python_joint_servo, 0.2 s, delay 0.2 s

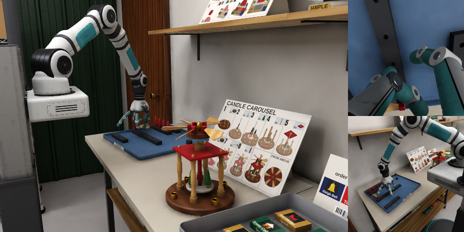R joints -39 52 93 0 38 -87, 497 353 72, -3 -3 -100, -58 81 0, 158, tips 0 28 100, 20 -6 147, 69 94 130, -69 95 129, -21 -7 146. Torso joints 816. Base. Camera -14 -1262 506, 39 89 -22, 91 -41 -2
arm.servo_j([-0.678, 0.904, 1.614, -0.001, 0.660, -1.512])
arm.gripper.move(0.158)
arm.move_thumb(0.000, 0.028, 0.100)
arm.move_index(0.020, -0.006, 0.147)
arm.move_middle(0.069, 0.094, 0.130)
arm.move_ring(-0.069, 0.095, 0.129)
arm.move_little(-0.021, -0.007, 0.146)
torso.move(0.816)
base.move(0.000, 0.000, 0.000)

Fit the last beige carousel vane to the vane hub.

arm.servo_j([-0.748, 0.978, 1.407, 0.044, 0.813, -2.065])
arm.move_thumb(0.000, 0.028, 0.099)
arm.move_middle(0.068, 0.095, 0.129)
arm.move_ring(-0.068, 0.095, 0.130)
arm.move_little(-0.021, -0.007, 0.147)
